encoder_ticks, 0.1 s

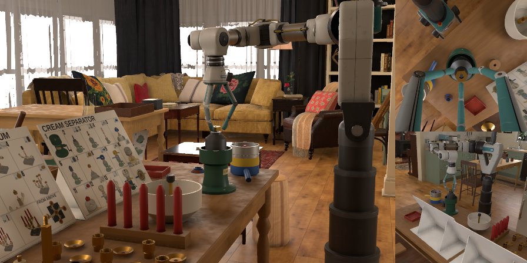R joints 90 42 -93 107 -92 86 -131, 451 -102 217, 0 0 -100, 96 29 0, 41, tips 0 -26 199, 23 13 199, -23 13 199. Torso joints 413. Base. Camera 63 1535 457, 26 -95 -15, -96 -26 -1
3067,2523,984,3267,1000,3032,556,41,0,-26,199,23,13,199,-23,13,199,413,0,0,2048

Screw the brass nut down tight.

3068,2522,984,3266,1000,3032,554,40,0,-26,199,23,13,199,-22,13,199,413,0,0,2048
